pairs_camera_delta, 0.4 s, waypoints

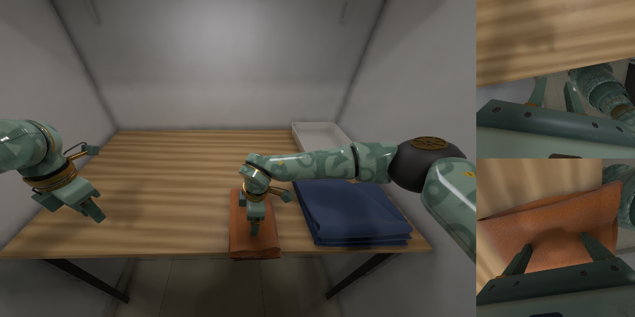R 47 186 552, 0 75 66, 0 66 -75, 95. L -353 134 418, 1 76 65, 91 26 -31, 35. Base. Head 0 40. Camera 1311, 0 -76 -65

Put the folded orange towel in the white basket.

R: position x=-1 y=-7 z=-13 rotation rx=+1.8 ry=+0.0 rz=+0.0 grip=-3 | L: position x=+0 y=+0 z=+0 | base forward=+0 left=+0 turn_left=+0.0 | head pan=-0.1 tilt=+0.0
